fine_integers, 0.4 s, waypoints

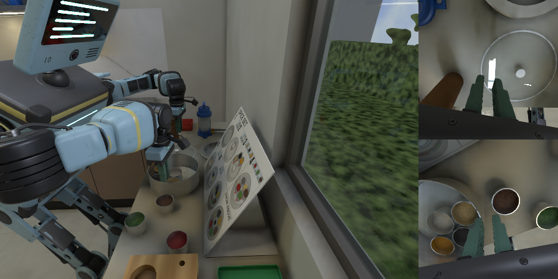R 473 -64 109, 0 0 -100, 0 -100 0, 15. L 404 321 97, 0 0 -100, -2 -100 0, 15. Base. Camera 718 -585 522, -16 88 -46, 99 17 -2
47308,-6350,10944,-31406,4,14,1476,40426,32142,9684,31379,-267,37,1489,0,0,0

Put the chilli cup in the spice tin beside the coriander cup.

54208,-19224,7874,-31433,8,8,1476,40441,32139,9689,31385,-266,27,1489,-8,-13,0
